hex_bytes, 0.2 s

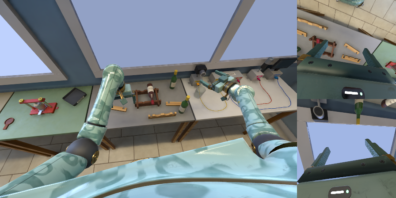R 383 527 532, -41 29 87, -86 21 -47, 110. L -137 532 338, 0 100 0, -98 0 -21, 110. Base. Head -12 55. Camera 832, 0 82 57, 100 0 0

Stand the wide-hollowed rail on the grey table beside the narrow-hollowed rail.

8348167D67AB82A75B000800800800800800800000800800800800800
